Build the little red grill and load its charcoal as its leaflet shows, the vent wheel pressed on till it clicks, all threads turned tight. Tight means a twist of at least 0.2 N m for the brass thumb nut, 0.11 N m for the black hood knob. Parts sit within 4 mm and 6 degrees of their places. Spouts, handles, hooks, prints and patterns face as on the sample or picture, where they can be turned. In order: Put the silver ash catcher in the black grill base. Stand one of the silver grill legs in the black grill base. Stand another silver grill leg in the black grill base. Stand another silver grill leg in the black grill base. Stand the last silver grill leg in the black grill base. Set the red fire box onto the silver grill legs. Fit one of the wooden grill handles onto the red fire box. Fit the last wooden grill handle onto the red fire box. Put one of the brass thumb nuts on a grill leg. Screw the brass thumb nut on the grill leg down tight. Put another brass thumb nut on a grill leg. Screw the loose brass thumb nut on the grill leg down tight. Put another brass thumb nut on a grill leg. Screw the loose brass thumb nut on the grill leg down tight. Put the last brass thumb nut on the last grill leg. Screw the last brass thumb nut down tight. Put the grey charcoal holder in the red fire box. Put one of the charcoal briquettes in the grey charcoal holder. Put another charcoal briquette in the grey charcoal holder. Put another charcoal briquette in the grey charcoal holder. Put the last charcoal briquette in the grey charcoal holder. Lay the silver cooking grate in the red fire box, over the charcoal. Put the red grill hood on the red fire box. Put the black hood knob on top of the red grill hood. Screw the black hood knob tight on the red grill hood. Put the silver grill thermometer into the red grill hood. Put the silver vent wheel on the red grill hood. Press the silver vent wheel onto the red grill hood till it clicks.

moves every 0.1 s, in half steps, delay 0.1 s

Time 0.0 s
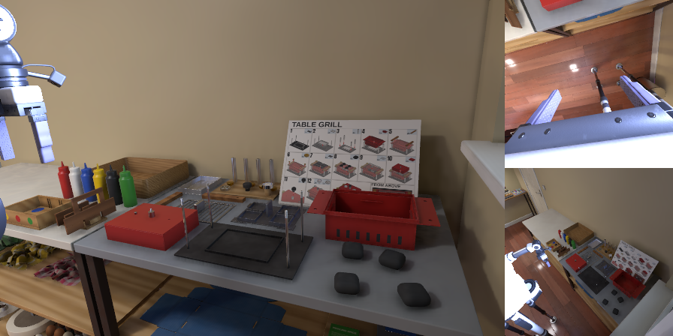C516 R394533390501600500591500458110e334500328

hold
B503502500
B509507500
B519514500
B530522500
B539528500
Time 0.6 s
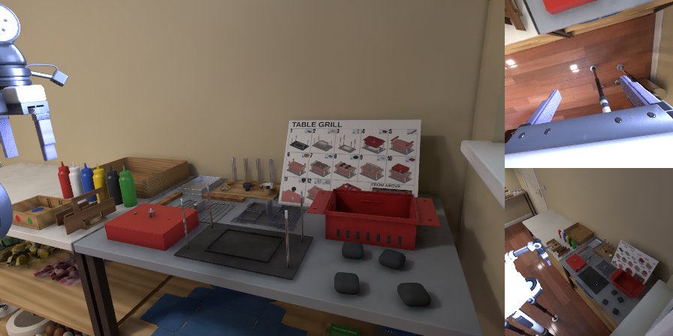C516 R392533397500600500591500458110e332500336

B546534500
B552537500
B556540500
B558542500
B557542500
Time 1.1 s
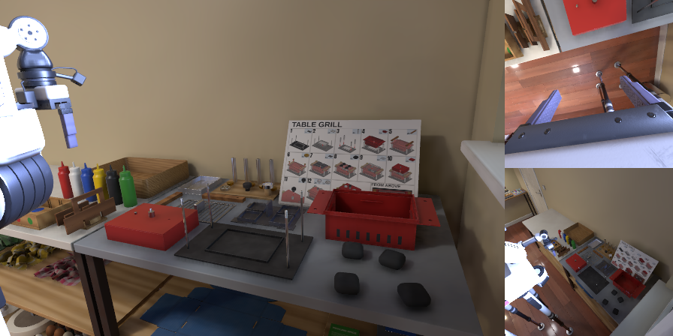C516 R386533429500600500591500458110e325500367

B555541500
B551537500
B546533500
B539528500
B531522500
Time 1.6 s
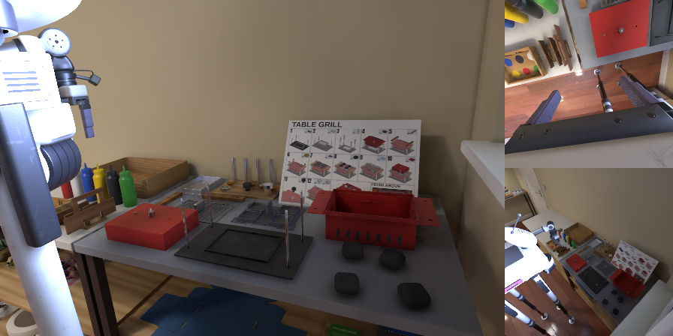C516 R380533457501600500591499458110e320500392

B521515500
B510508500
hold
hold
hold
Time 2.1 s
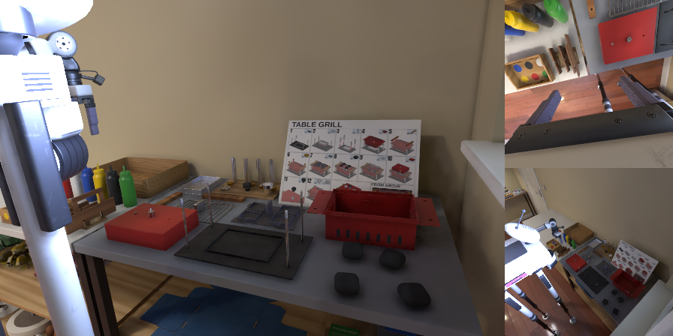C516 R378533466501600500591500458110e318500404

hold
hold
hold
R512510513500500500460
R528522529500500500460
R547538551500500500460
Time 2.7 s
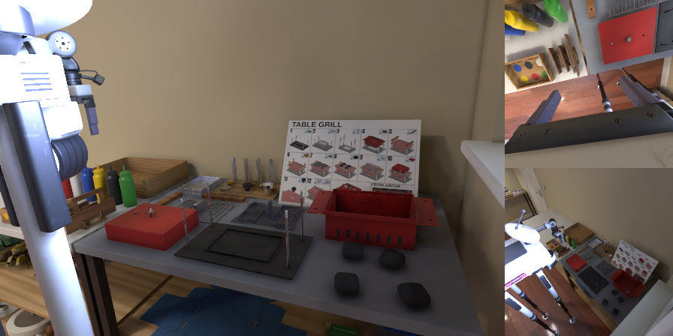C516 R379534466501600500591500458110e318500405

R559548566500500500460e523488583
R568554576500500500460
R572556577502500501460
R573558580502500501462e538522612
R573560580e541542615
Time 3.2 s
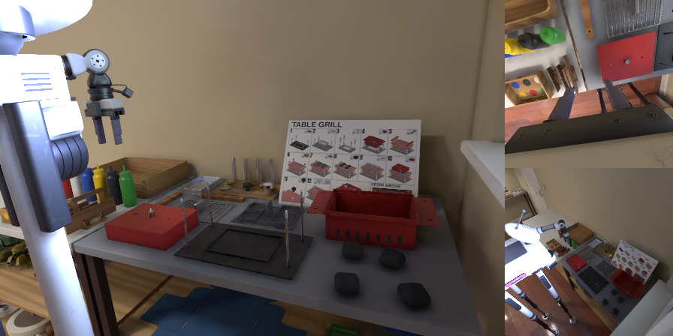C516 R393545482500600499591499458050e324498426

R573560580
R573560580
R573558580
R573558580
R573558580
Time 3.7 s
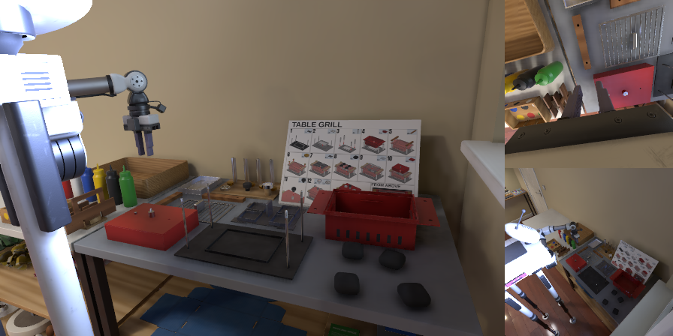C516 R412560502500600499591500458027e337506451

R573558580
R574560578
R571560579
R571560579
R573558580
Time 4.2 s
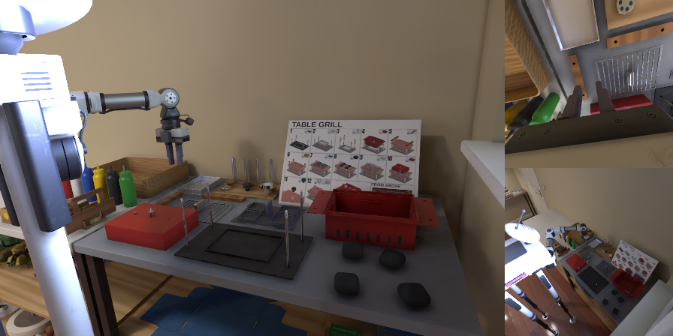C516 R432576523500600499591500458027e360516473

R573558580500500500500
R571558579
R567556573
R561550567
R545538551
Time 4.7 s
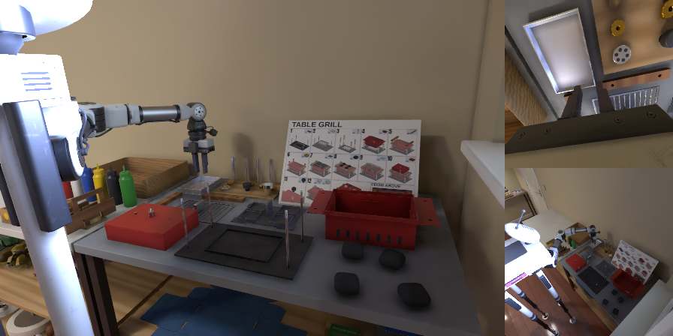C516 R450590542500600499591499458027e385526482

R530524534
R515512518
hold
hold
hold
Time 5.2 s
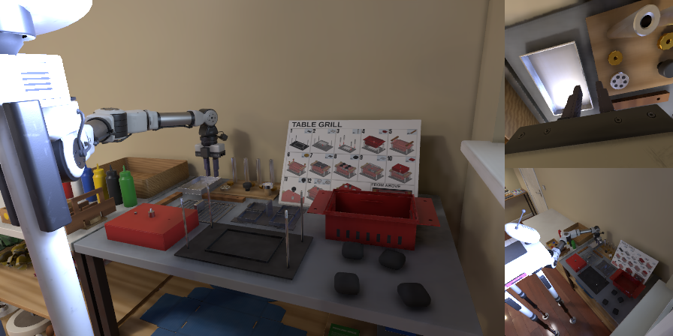C516 R455595548500600500591500458027e392529484

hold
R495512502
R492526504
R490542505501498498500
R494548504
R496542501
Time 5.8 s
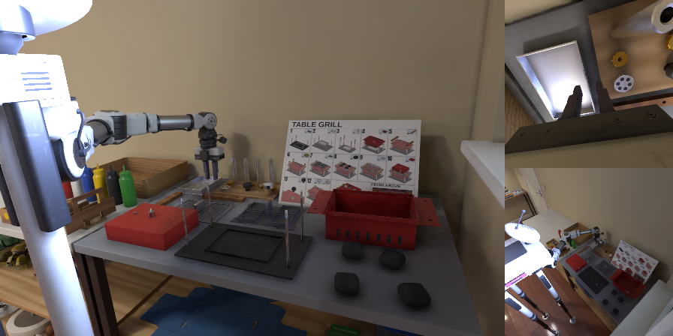C516 R454599549501600500591499458027e392531484

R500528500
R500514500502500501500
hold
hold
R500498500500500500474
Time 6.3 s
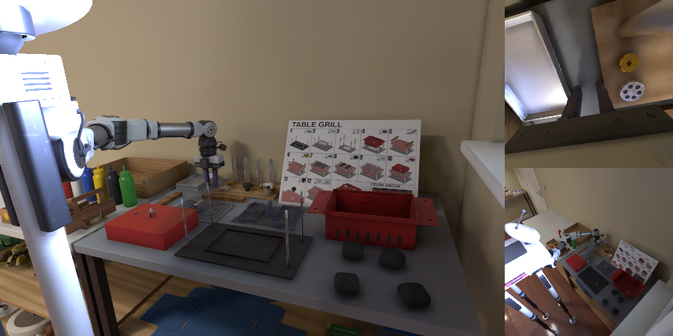C516 R454606549501600501591499459027e391534484

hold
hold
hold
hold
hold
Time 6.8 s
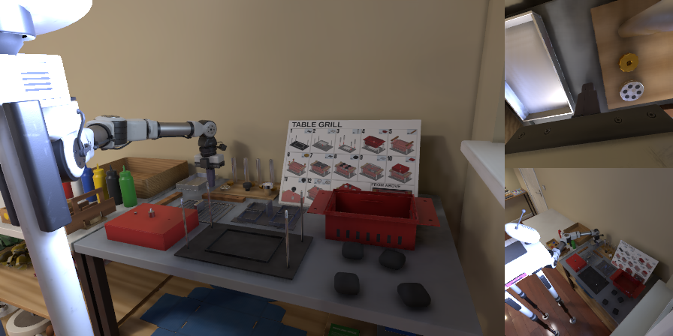C516 R454606549501600501591499459000e391534484

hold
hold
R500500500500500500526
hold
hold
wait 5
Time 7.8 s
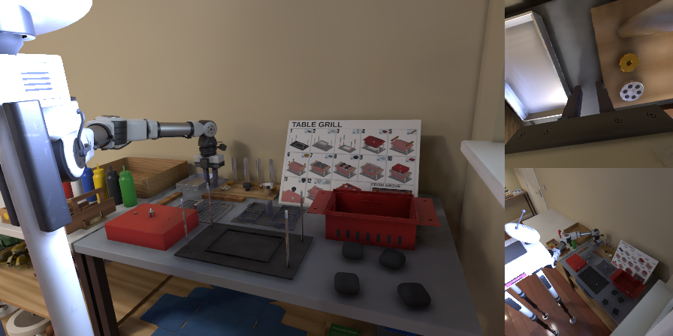C516 R454606549501600501591499459026e391534484

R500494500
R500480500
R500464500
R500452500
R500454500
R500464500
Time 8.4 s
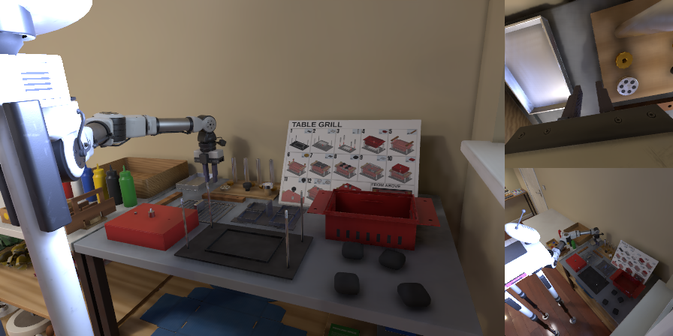C516 R454600549501600501591500459026e391531484

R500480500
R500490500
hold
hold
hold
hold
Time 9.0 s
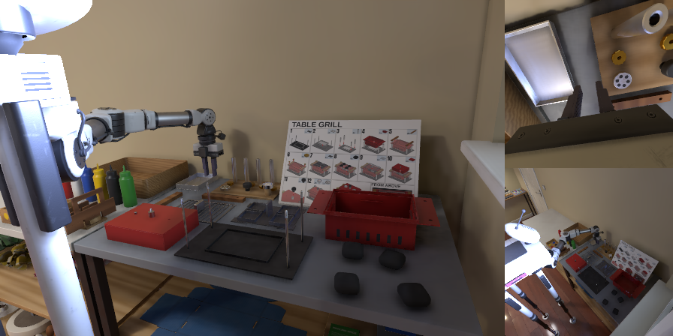C516 R454594549501600501591500459026e391528483

R498494506506500496500
R495488513513500494500
R487486529523500489500
R485494541530500488500
R480502548533500486500
R482506544530502488500
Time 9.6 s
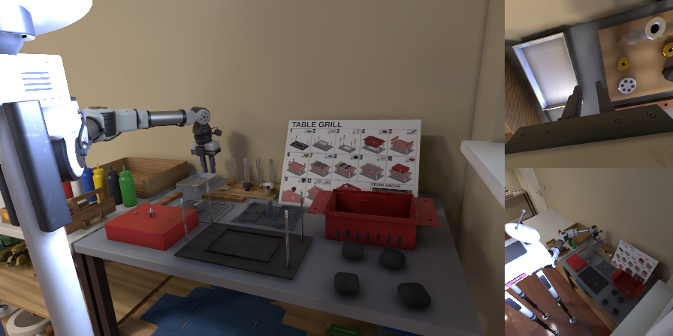C516 R452592554507599514591499459026e383527482

R483504536523500489500
R489504526515500493500
R495502515
hold
hold
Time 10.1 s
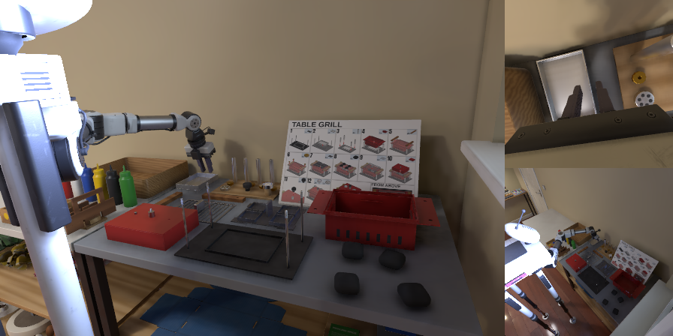C516 R449593562515594531591499458026e376529480

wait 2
R498514499
R498530499
R498546499
R500550500
R500542500503500499500
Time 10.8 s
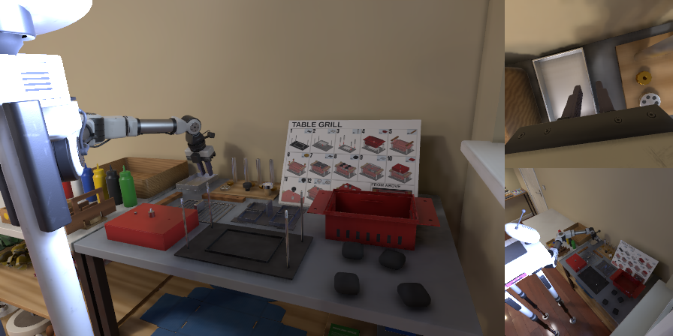C516 R448598562515594531591499458026e376532480

R500528500
R500514500
hold
hold
R500500500500500500474
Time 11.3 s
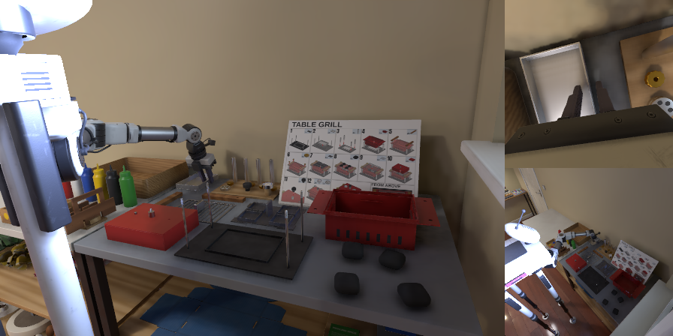C516 R448605562515593532591499458026e376535480

hold
hold
hold
hold
hold
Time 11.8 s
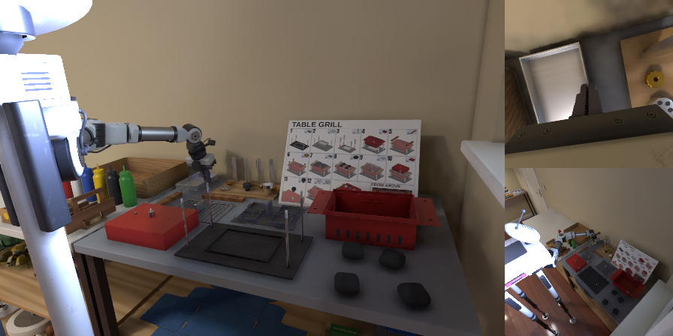C516 R448605562515593532591499458003e376535480

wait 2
R500480500
R502460494500496500500
R507440470500486500500
R513434441499478502500
R519434420501472503500
R521438408502468501500
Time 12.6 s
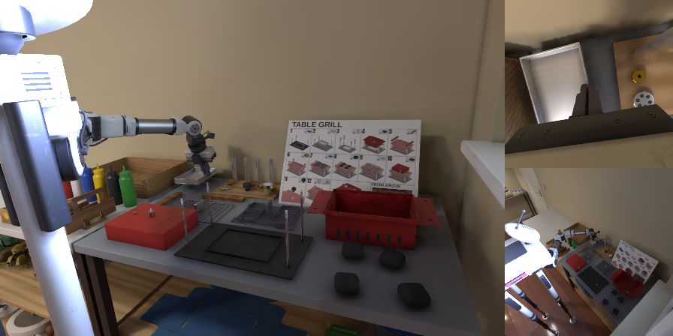C516 R450593554512594533595499468003e372525479

R521444401500468500500
R524446400500468500500
R524448400499468502500
R524448398499468502500
R525448396500468500500
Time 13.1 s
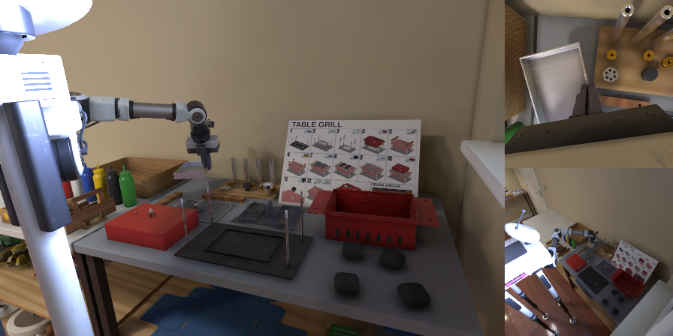C516 R454582532503594535600500493003e370515477

R525450396500468500500
R528452395500468500500e526466499
R529454396499468502500e536466500
R534458395499468502500
R536460396500468500500
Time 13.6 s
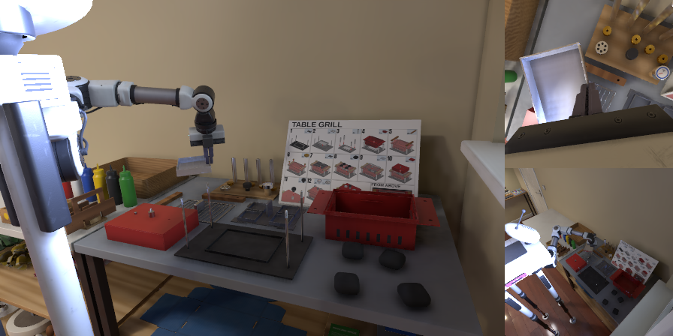C516 R460570506493594534598500521003e375505476

R540464395500468500500
R545468395500468500500
R549472394499468502500
R553476396500468500500
R558484398498468499500
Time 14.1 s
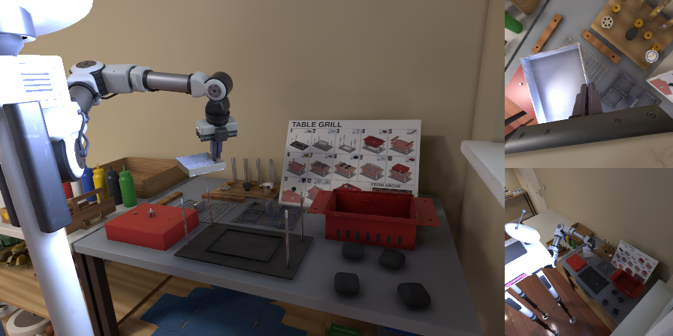C516 R470561481483594531588500547003e391496476

R562492401498468499500
R565504402497468501500
R564516406499468502500
R561538414500468500500
R553560424500468500500
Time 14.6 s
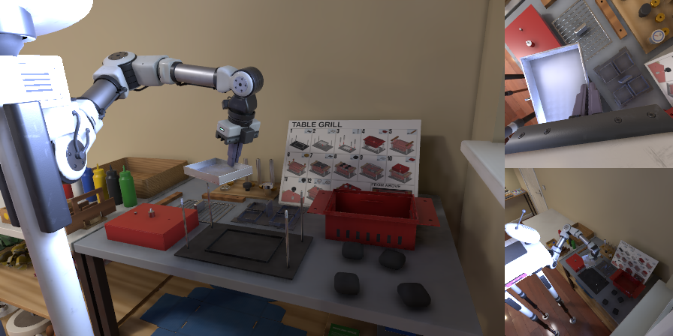C516 R484561456475594524571501570003e416493474

R542584439498468499500
R532596454498470499500
R519598471498472499500
R511590483500474500500
R505568491500482500500
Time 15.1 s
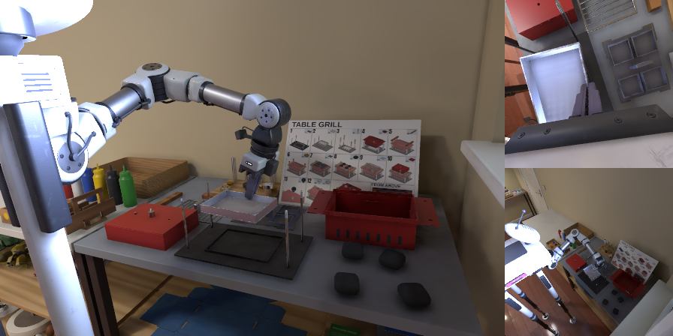C516 R494583441469594516547501588003e436505473

R501546496498490499500
R501520498498496499500
hold
R500498500
hold
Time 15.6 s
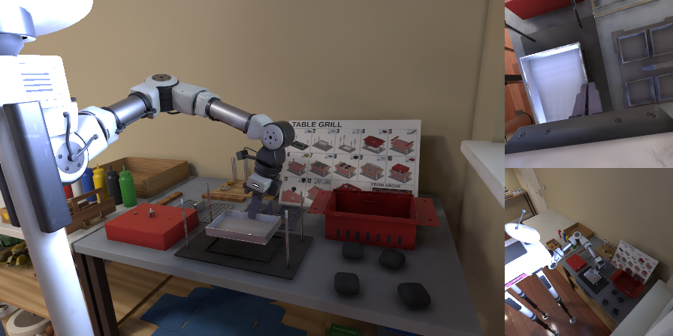C516 R495592441468594513541501591003e438508473

hold
R500512500
R500528500
R500540500498498499500
R500540500
R498532499
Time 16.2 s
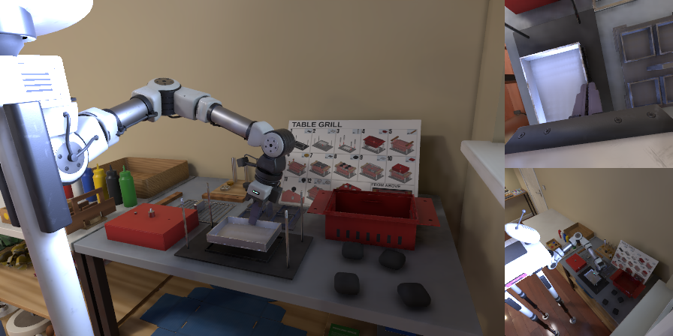C516 R495598441468594513540501591003e438511474

R500522500
R500516500
R500512500
R501508498
R501502498
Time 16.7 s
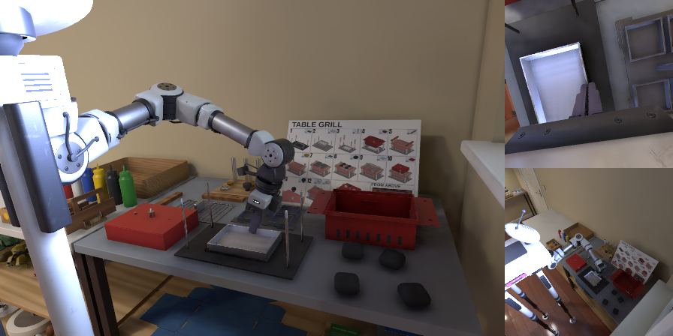C516 R494603441468594512540502591003e440515474

hold
hold
hold
R500500500500500500514
hold
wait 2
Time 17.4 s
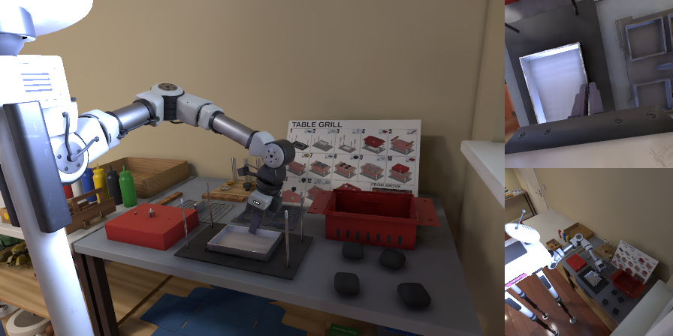C516 R494603441468594513540501591012e440515474

hold
hold
R499480502498504499500
R500456506498510499500
R504428523500520500500
R508412543501530498522
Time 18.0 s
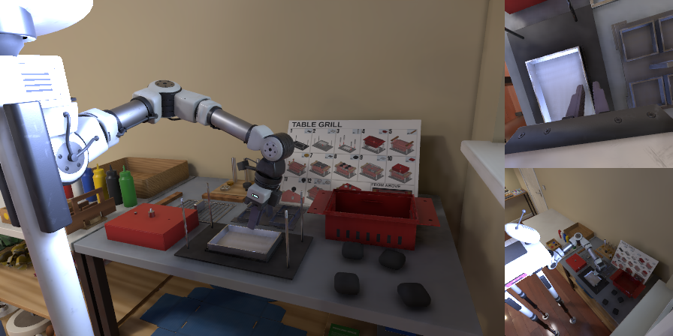C516 R495595442469594514547502588017e437511474

R511410568499536497500
R514418584499540497500
R516430597498540499500
R519438605498540499500
R518444609498540499500
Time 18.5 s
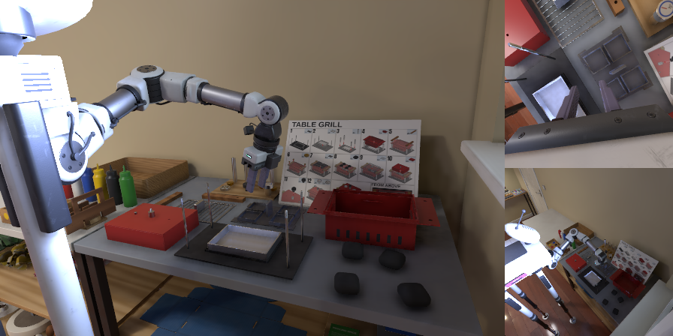C516 R499576463478595522573502568039e427501475

R520448609499540497500
R520452609499540497500
R519454611498540499500
R517454611500542500500
R520452609498542499500
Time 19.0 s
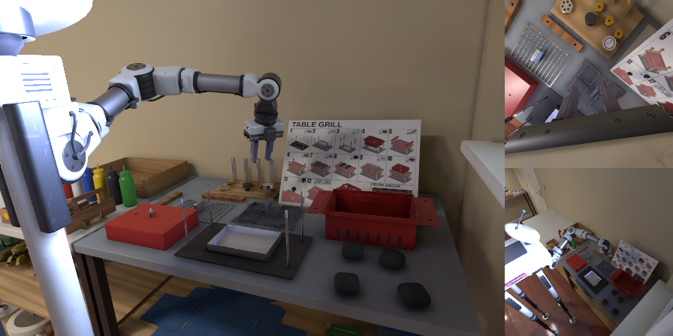C516 R504563491488596526592501539039e421500476

R520452609499540497500
R520454609498540499500
R520456609498542499500
R520460609498542499500
R521474612498540499500
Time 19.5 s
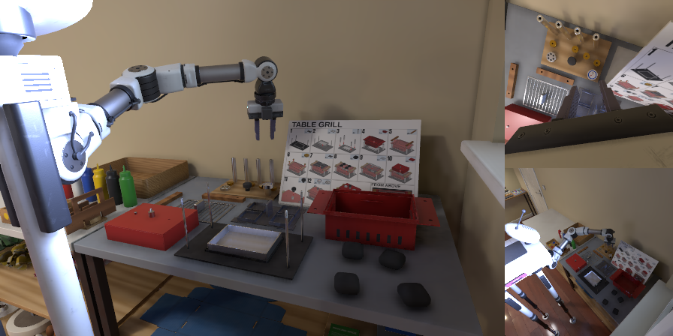C516 R509553516497596527600501508039e423502476

R522496610498540499500
R521534599498542499500
R517568583498542499500
R514592556498538499500
R510596531498534499500
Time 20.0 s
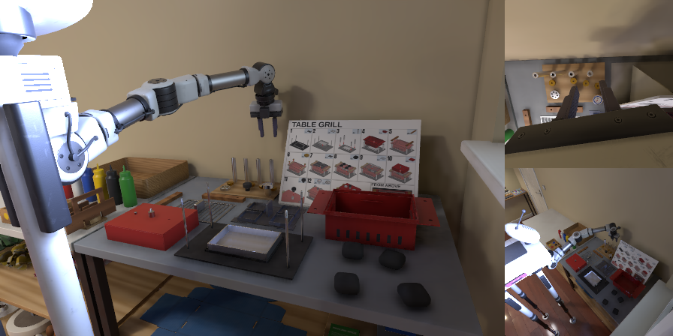C516 R514561541507597523596500471039e437514475

R507578511500526500500
R503552503500516500500
R500524500
R500510500
hold
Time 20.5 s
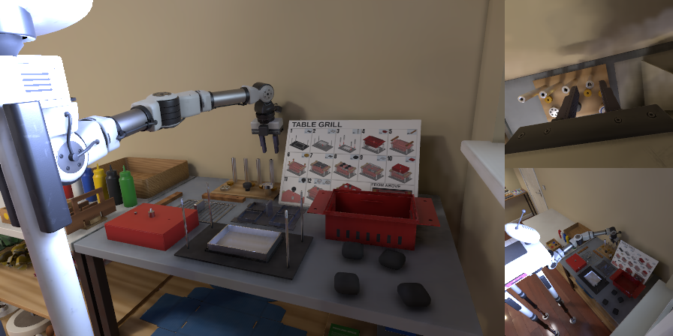C516 R514573543510597522591500459039e436520477

hold
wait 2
R500516500
R501534498501500498500
R500552500
R500556500
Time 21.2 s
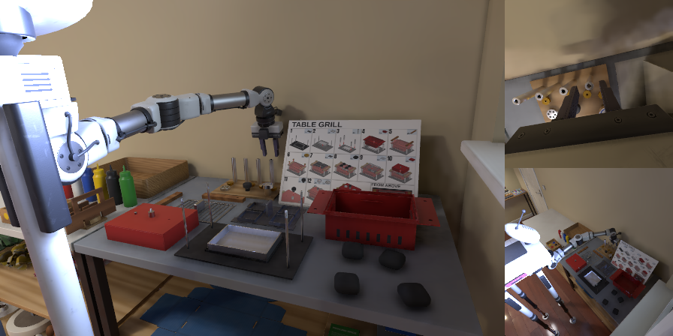C516 R515577543511597522591499459039e435522477

R500548500
R500534500
R500518500
hold
hold
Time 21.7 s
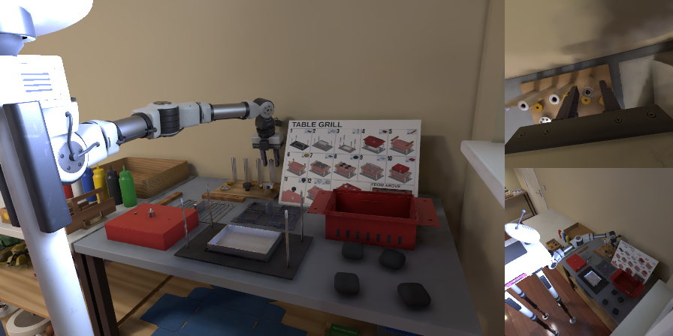C516 R515586543511597522591499459039e434527478

R500498500502500501462
hold
hold
hold
hold
hold
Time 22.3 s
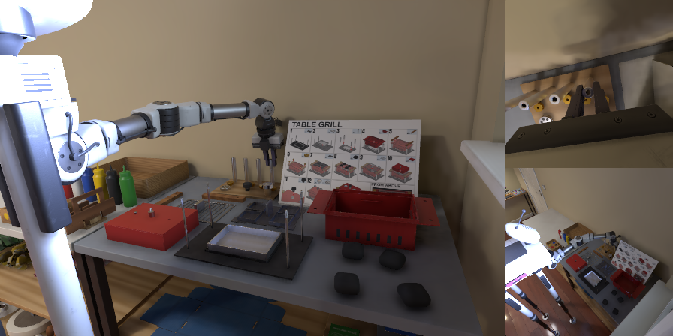C516 R515586543511597523591499459017e434526478

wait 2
R500480500
R500458500
R500426500
R501408498
R501392492498502499500
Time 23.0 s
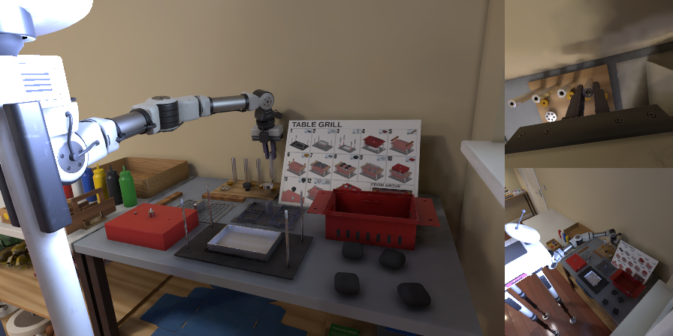C516 R515576543511597523591499459017e434523478

R501394481498504499500
R501416449500508500500
R503442416500510500500
R500466394500512500500
R501474386500512500500
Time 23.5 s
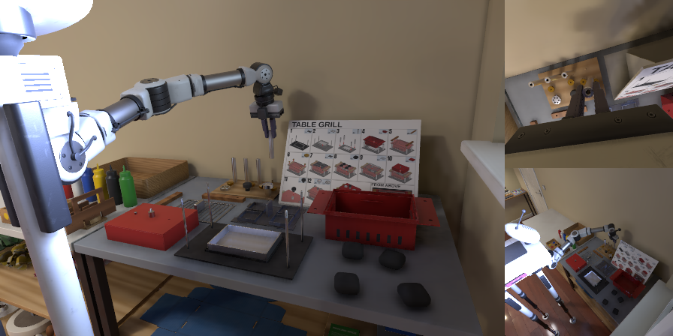C516 R515555531512597522589499454017e429511477

R502482384500512500500
R502486384497512501500
R502488384497512501500
R502490384497512501500
R502488384500512500500
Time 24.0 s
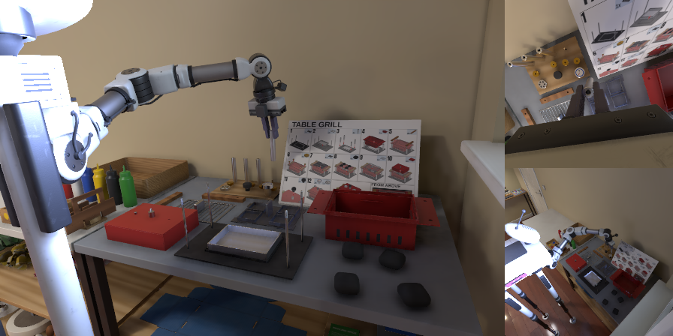C516 R515551499514597521583500444017e417502478

R502490384498512499500e491496501
R503490382498512499500e501510504
R502490384498512499500e510508502
R502488384500512500500
R502486384499512502500
